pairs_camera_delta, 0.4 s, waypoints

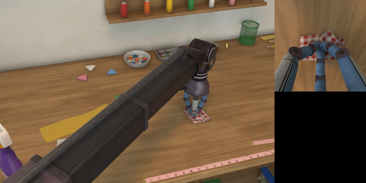R 205 69 1165, 0 80 60, 17 -59 78, 0, tips 0 -8 148, 6 4 149, -6 4 148. Camera 1580, 0 -80 -60

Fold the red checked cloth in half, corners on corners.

position x=+4 y=-4 z=+6 rotation rx=+0.0 ry=-3.8 rz=-2.9 grip=+52 thumb thumb_x=+0 thumb_y=+34 thumb_z=-26 index index_x=-40 index_y=-23 index_z=-42 middle middle_x=+38 middle_y=-23 middle_z=-40
